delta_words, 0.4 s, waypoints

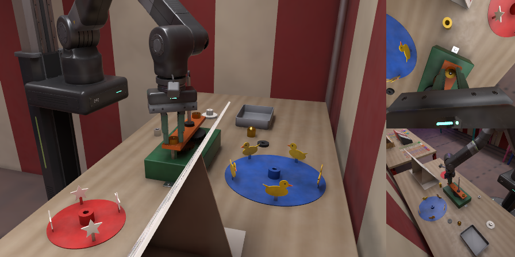R -51 314 719, 0 100 0, -98 0 -20, 24. Base. Camera 426, 0 38 93, 100 1 0

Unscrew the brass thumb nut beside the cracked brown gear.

R down 1 near 1 ccw 21 close 24 B500501500
